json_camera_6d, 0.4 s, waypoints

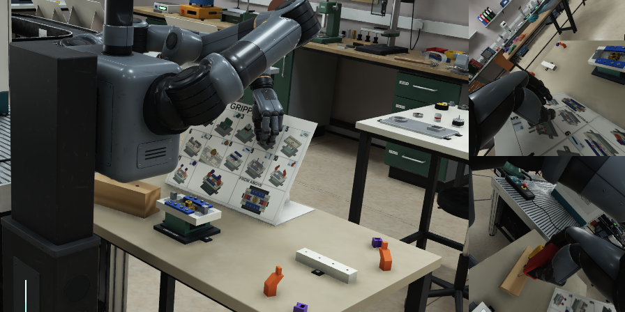R -244 -110 1865, -8 95 29, -87 -21 44, 35, tips 17 19 124, 26 71 124, 6 71 125, -14 43 56. L 77 -49 1971, -8 95 29, -44 -30 85, 19, tips 17 -29 123, 25 -64 125, 6 -64 125, -13 -41 67. Base. Camera 734, 8 -95 -29
{"right": {"position": [-0.244, -0.110, 1.865], "rotation": [-0.478, 0.217, -0.851, -0.875, -0.207, 0.438], "gripper": 0.035, "thumb": [0.017, 0.019, 0.124], "index": [0.026, 0.071, 0.124], "middle": [0.006, 0.071, 0.125], "ring": [-0.014, 0.043, 0.056]}, "left": {"position": [0.077, -0.049, 1.971], "rotation": [-0.895, 0.061, -0.442, -0.439, -0.297, 0.848], "gripper": 0.019, "thumb": [0.017, -0.029, 0.123], "index": [0.025, -0.064, 0.125], "middle": [0.006, -0.064, 0.125], "ring": [-0.013, -0.041, 0.067]}, "base": [0.000, 0.000, 0.000]}

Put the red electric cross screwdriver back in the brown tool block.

{"right": {"position": [-0.247, -0.099, 1.873], "rotation": [-0.501, 0.216, -0.838, -0.861, -0.223, 0.457], "gripper": 0.021, "thumb": [0.022, 0.060, 0.108], "index": [0.025, 0.051, 0.118], "middle": [0.006, 0.051, 0.116], "ring": [-0.013, 0.043, 0.056]}, "left": {"position": [0.078, -0.049, 1.970], "rotation": [-0.893, 0.063, -0.446, -0.443, -0.298, 0.846], "gripper": 0.020, "thumb": [0.017, -0.029, 0.123], "index": [0.025, -0.065, 0.125], "middle": [0.006, -0.064, 0.125], "ring": [-0.013, -0.041, 0.067]}, "base": [0.000, 0.000, 0.000]}
